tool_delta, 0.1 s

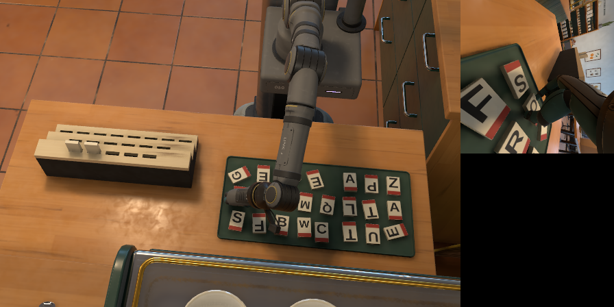R 14 1316 638, 5 91 42, -99 0 10, 16, tips 12 20 104, 12 60 105, 5 37 57. Base. Camera 1334, -1 86 51, 100 1 0

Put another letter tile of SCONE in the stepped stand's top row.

R489502477500500500486t501508499i502491499m500500498 B500500500
